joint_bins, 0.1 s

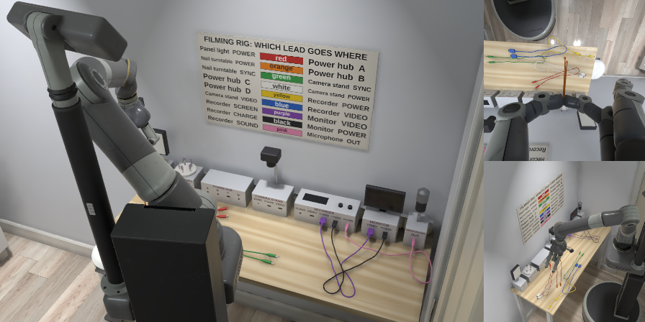R joints -95 30 -74 110 -128 -70 130, 471 282 396, 9 2 -100, 23 97 4, 0, tips 0 -13 158, 30 101 174, 0 7 161, -30 94 176. Torso joints 856. Base. Camera -809 -318 1312, 79 17 -59, 16 -99 -6

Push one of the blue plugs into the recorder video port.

128 128 128 128 128 128 128 0 128 128 128 128 128 128 128 128 128 128 128 128 128 128 128 128
